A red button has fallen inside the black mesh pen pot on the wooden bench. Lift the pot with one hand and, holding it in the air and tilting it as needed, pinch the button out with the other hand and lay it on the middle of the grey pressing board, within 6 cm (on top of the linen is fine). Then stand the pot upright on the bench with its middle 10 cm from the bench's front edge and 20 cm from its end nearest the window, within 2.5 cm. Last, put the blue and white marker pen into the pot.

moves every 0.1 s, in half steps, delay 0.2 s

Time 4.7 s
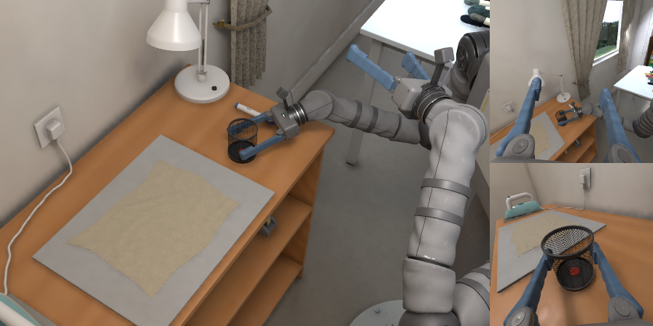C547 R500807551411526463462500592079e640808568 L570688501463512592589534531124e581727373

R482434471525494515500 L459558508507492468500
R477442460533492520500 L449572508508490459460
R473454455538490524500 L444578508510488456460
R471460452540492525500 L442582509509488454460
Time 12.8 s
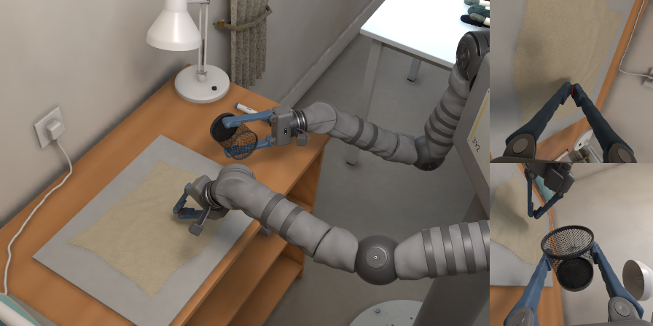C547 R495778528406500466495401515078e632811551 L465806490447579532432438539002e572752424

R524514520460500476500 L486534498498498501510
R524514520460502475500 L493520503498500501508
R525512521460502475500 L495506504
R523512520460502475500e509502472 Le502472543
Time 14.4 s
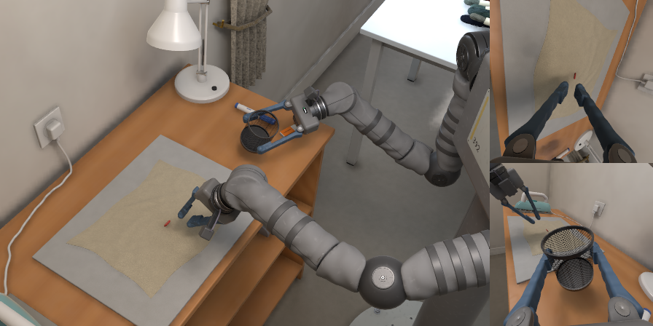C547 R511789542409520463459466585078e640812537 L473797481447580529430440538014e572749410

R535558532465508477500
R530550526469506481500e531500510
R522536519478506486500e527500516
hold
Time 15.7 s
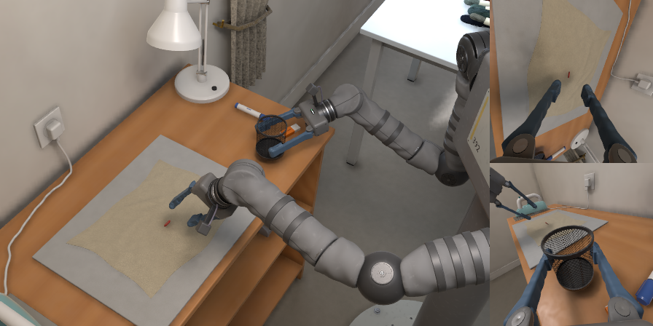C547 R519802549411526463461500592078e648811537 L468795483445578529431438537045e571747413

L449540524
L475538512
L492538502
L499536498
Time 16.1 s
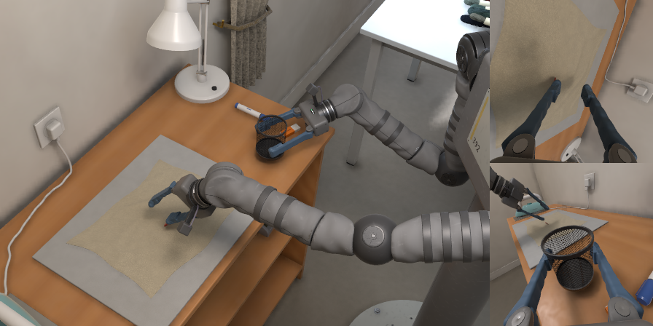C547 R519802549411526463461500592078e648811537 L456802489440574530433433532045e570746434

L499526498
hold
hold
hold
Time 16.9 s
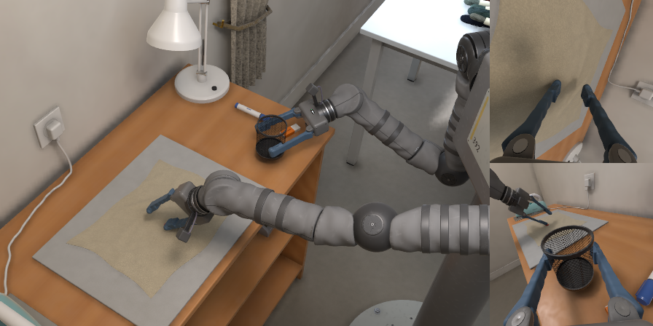C547 R519802549411526463461500592078e648811538 L455808489438573529434432531045e571747439

R502502499 L563436469e499506355
R500512500 L582436462e505496348
R500522500 L589438459e510486359
R500530500 L581448465
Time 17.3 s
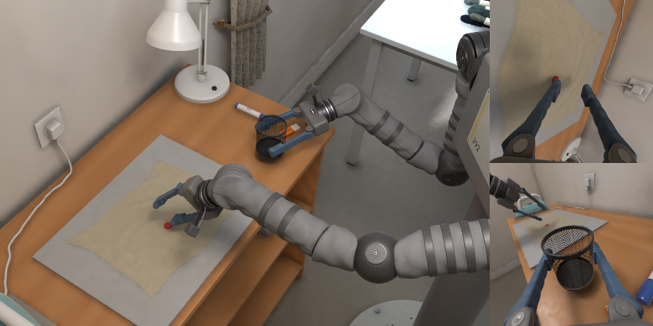C547 R519802549411526463461500592078e648811538 L460800487438573528434432531045e571749423

R500532500500500500540 L564460472
R500524500500500500540 L541476483
R500512500500500500540
R500504500500500500540
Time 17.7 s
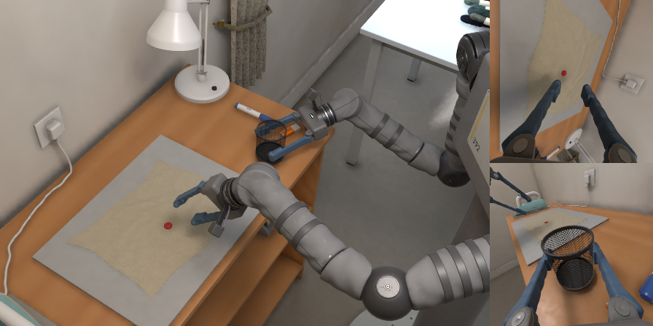C547 R519807549411526463461500592078e649811537 L474791480438573529434431531045e572748403

R500502500500500500540
hold
hold
hold
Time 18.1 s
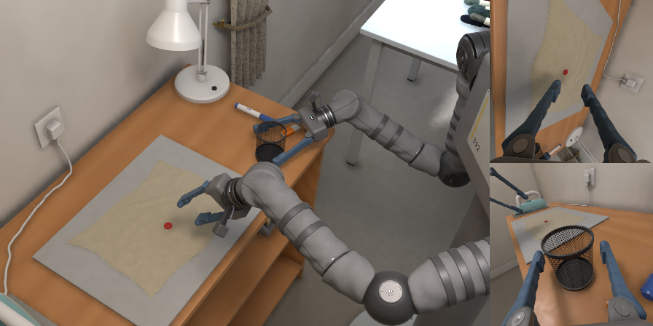C547 R519808549411526462461500592119e649811537 L475790480438573529434432531045e573747400

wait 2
R511470506
R525440511
R537406518501500497500e504502531
R541394523499502494500
R531408534499508483500
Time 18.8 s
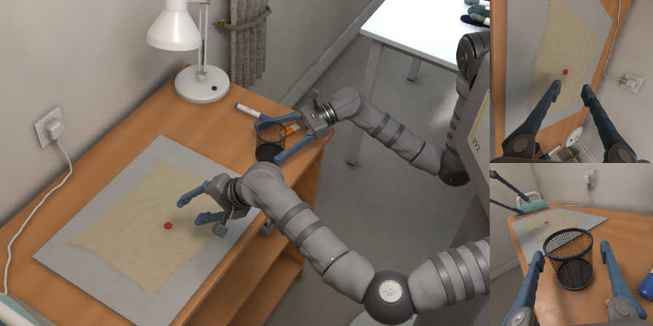C547 R521804550411526463461500592120e650811538 L475790480438573529434432531045e573747400

R519436546496514471460
R505464555494520463460e457494603
R497482556495524460460e473478651
R495490555495526460460e496450711
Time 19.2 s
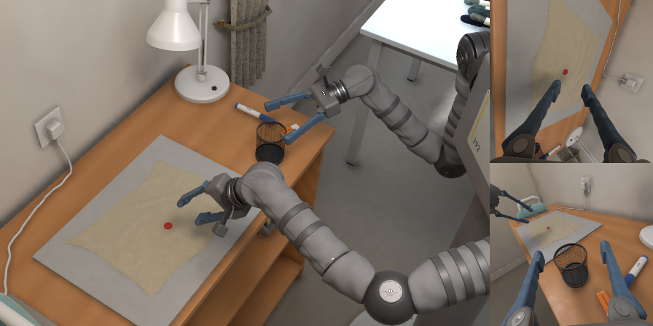C547 R526789555412533465465503593120e648812547 L475790480438573529434432531045e573747400

R496494553496526462460e507412754
R497500550497528464460e503370768
R497504546497530464460e486338747
R496508544497530464460e466328707
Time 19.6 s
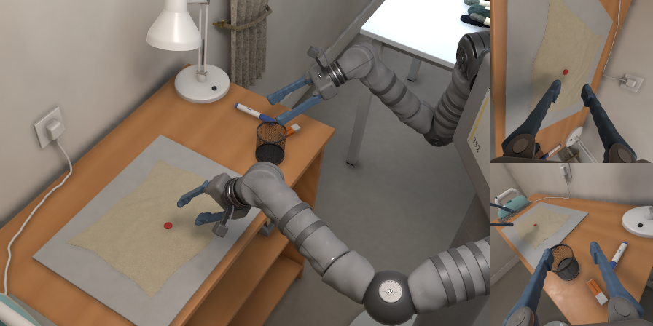C547 R526786564417551476480512597080e645805577 L475790480438573529434432531045e573747400

R498512543497532464477e447338657
R499518540497532464500e437358611
R500522538498534463500e430384577
R499528536498534463500e427402551
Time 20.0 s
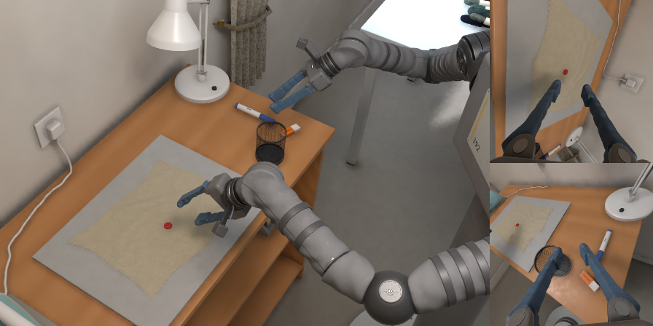C547 R525788571427567489499516599036e641780613 L475790480438573529434432531045e573747400

R500532533499534465500e426418534
R501536530502534466500e428426525
R503538530503536468500e425432515
R502540528505536467500e425438508
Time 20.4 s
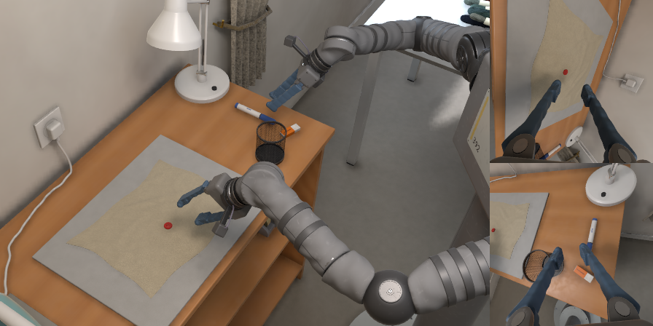C547 R525792577441580501521515597036e629762623 L475790480438573529434432531045e573747400

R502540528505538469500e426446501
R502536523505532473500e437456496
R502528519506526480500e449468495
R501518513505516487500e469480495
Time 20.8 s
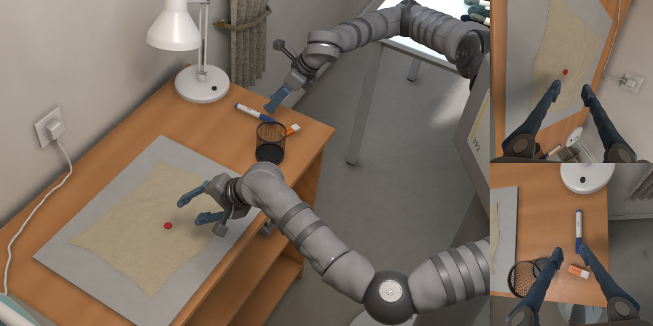C547 R525799582458590513542507590036e617752625 L475790480438573529434432531045e573747400

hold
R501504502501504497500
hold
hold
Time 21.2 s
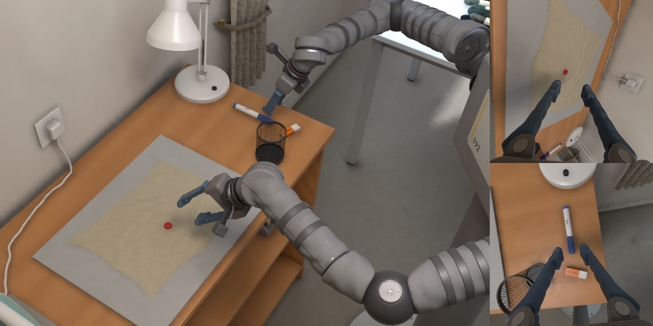C547 R525802584468593520553500585036e610748624 L475790480438573529434432531045e573747400

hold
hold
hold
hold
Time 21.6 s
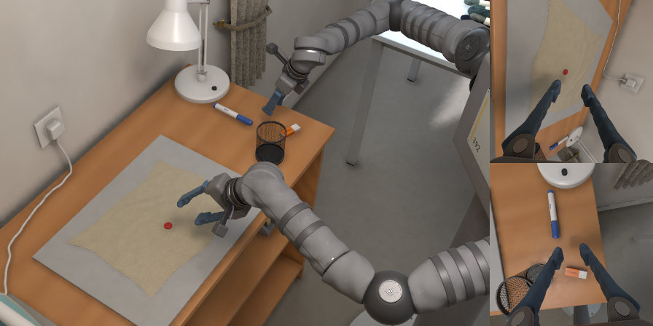C547 R525802584469593520554500584036e610748624 L475790480438573529434432531045e573747400

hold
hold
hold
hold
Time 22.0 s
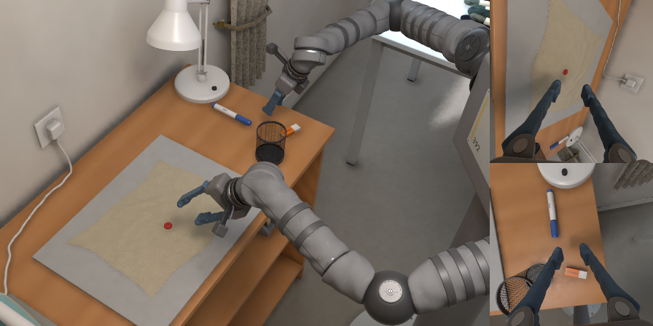C547 R525802584468593520554500584036e610748624 L475790480438573529434432531045e573747400

hold
R471506498e478504490
R440516499500504500500e454508477
R411524497500506500500e432512463
R402530497500506500500e427514457
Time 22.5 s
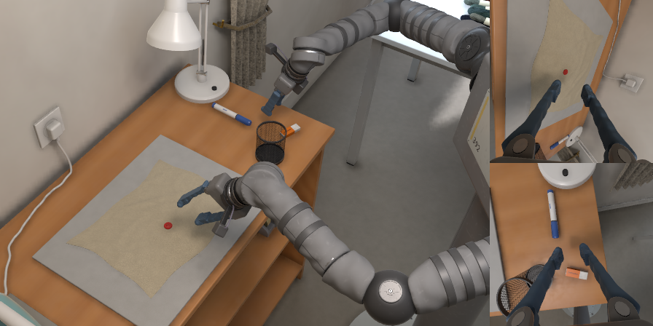C547 R523803584468593520554500584036e609748624 L475790480438573529434432531045e573747400

R418540498e443518462
R445552499501502502500e465518472
R470558503e484514483
R487554501e494508492
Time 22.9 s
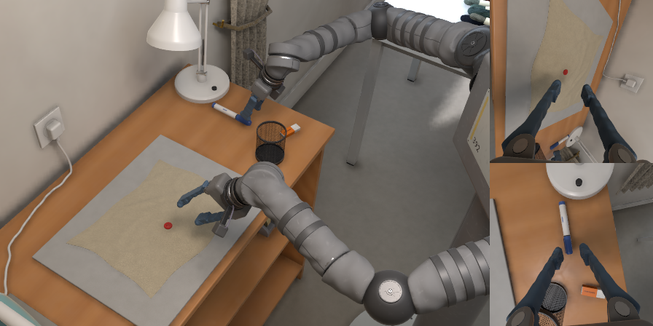C547 R509808584470593521556500583036e598750617 L475790480438573529434432531045e573747400

R495538503e499502498
hold
hold
hold
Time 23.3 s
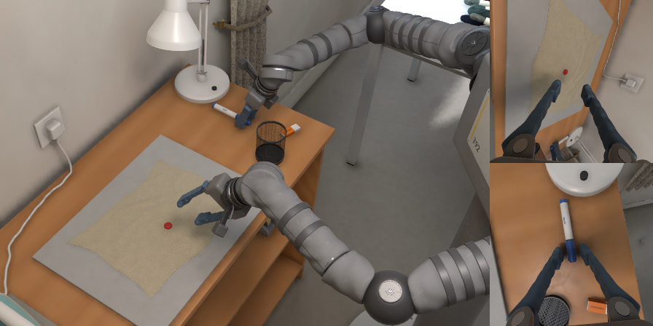C547 R506816584469593522557500582036e596752615 L475790480438573529434432531045e573747400

hold
R500500500500500500473
hold
hold
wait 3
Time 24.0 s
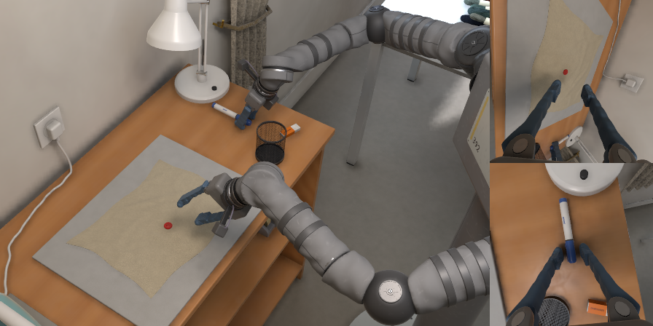C547 R506817584469593522557500582031e596752615 L475790480438573529434432531045e573747400

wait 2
R500482500497502503500
R499450498493508508500e508466518
R504416489480516518500e527454534
R510392473462524527500e550448547
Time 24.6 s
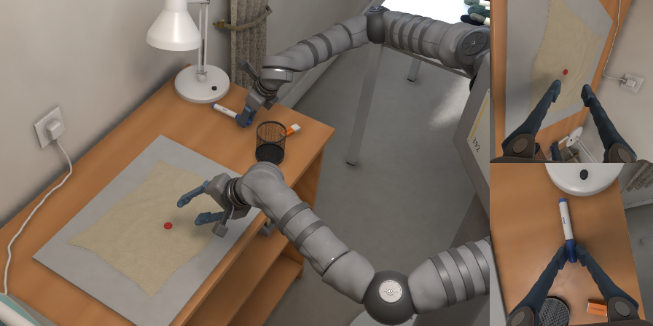C547 R506816584469593521557500582019e596752615 L475790480438573529434432531045e573747400

R520386458442530531500
R524384447429534533500
R527388439420536526500
R530394436414536520500
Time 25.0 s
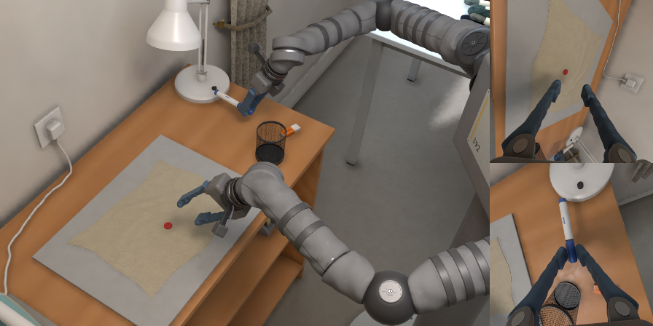C547 R507801581459591510565521573019e603744622 L475790480438573529434432531045e573747400

R530402436412536510500
R532412435410538502500
R530422436411540493500
R531434437413540483500
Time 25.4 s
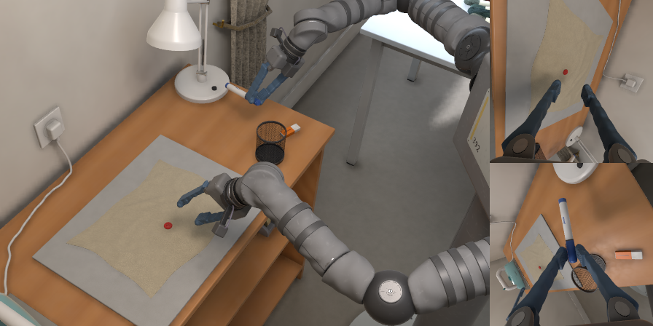C547 R512784571447582480572556541019e617734630 L475790480438573529434432531045e573747400

R530444440416538475500
R529452443417538468500
R529456445418536461500
R529458445422532455500
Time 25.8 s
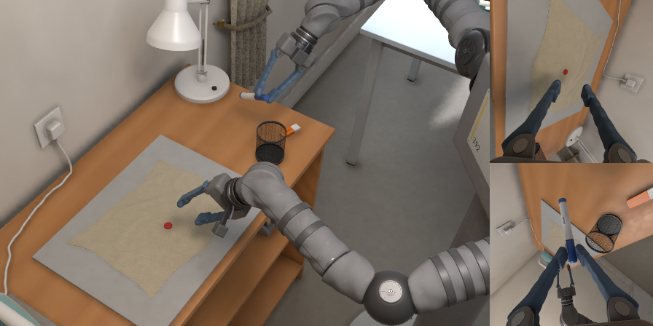C547 R518773561445570455580559494019e625718633 L475790480438573529434432531045e573747400

R526462451430526458500
R521470459443520462500
R513478472461514474500
R508488483477506484500
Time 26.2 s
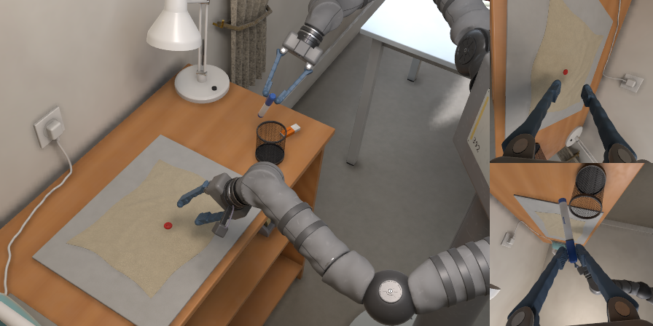C547 R522766552449559437586529458019e627712633 L475790480438573529434432531045e573747400

R503494492490502493500
hold
hold
hold
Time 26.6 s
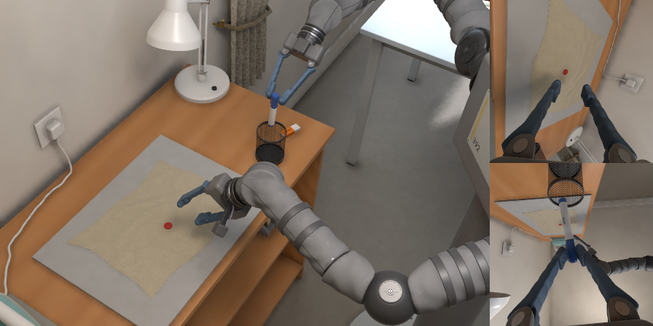C547 R524763548452553430586510449019e627712633 L475790480438573529434432531045e573747400

R496516502495504494500
R491534504492510488500
R489560505491512485500
R491580504492510488500
R495594504
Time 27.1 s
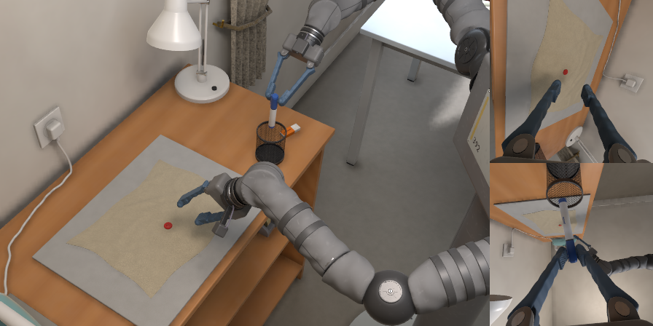C547 R524765548452553430585507448019e627714633 L475790480438573529434432531045e573747400

R499600503
R498584501499502498500
R500566500
R500546500
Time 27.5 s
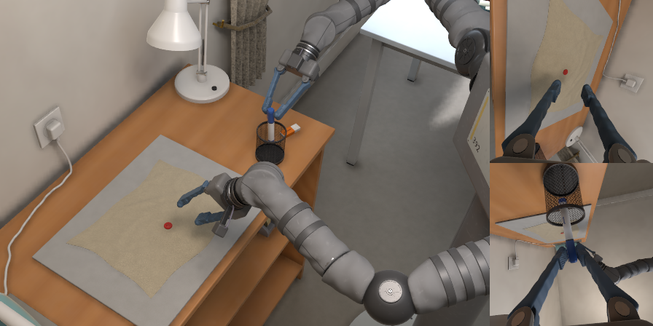C547 R522779549452553430583501444019e624721633 L475790480438573529434432531045e573747400

R501534502502500499513
R501520502
hold
R500502500500500500500
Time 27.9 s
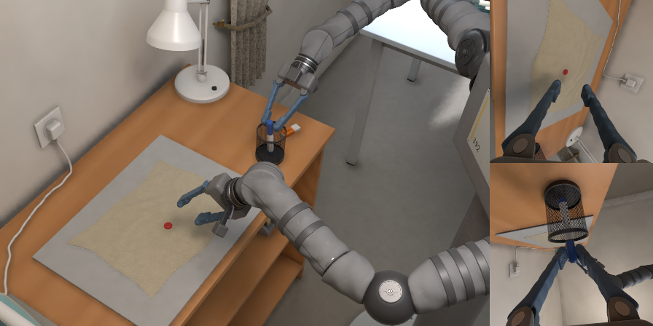C547 R522788549452553430583500444019e623727632 L475790480438573529434432531045e573747400

hold
hold
R500500500
hold
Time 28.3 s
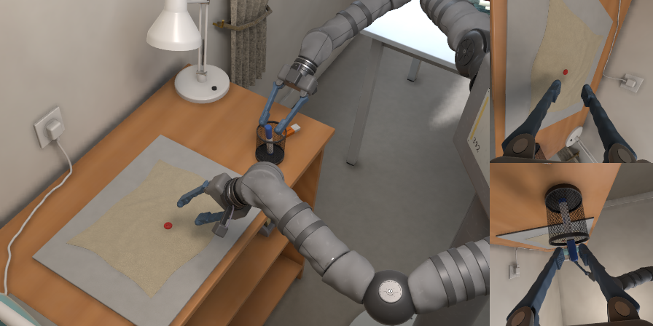C547 R522789549452553430583500444032e623728632 L475790480438573529434432531045e573747400

hold
R506480508
R513460518500500500528
R522440534
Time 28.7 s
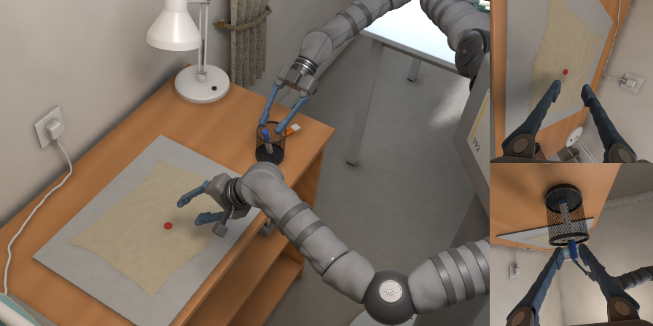C547 R522789549452553430583500444032e623728632 L475790480438573529434432531045e573747400

R531434543
R539426555
R544422561
R538430559
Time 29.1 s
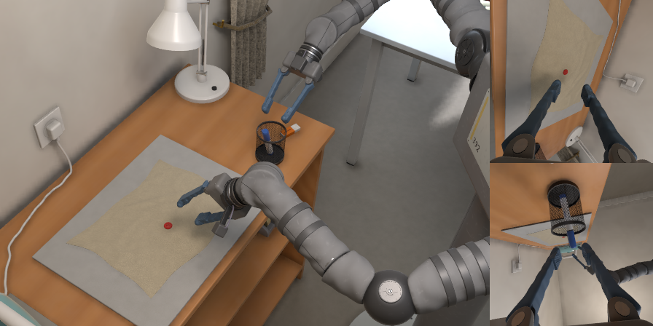C547 R526780554452553430583500444057e626716633 L475790480438573529434432531045e573747400

R533444547
R520466528
hold
hold
